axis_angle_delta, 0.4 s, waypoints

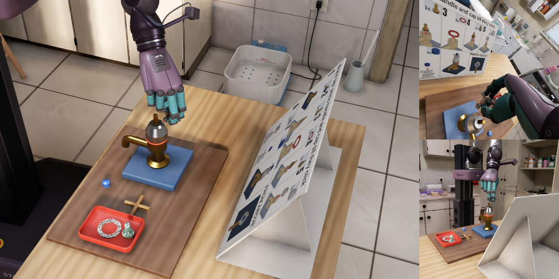R 578 -257 204, 0 -1 -100, 62 -79 1, 26, tips 15 27 124, 23 67 125, 6 69 125, -10 41 58, -21 41 52. Camera 860 -1102 946, -17 72 -68, 97 25 2

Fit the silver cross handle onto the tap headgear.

position: -3.8 1.1 -0.1; rotation: 0.07 0.14 0.99 3.2; gripper: 1.1; thumb: 0.0 0.8 -0.2; index: 0.0 -0.3 -0.1; middle: 0.0 -0.4 -0.1; ring: -0.1 0.0 0.0; little: 0.0 0.1 -0.1
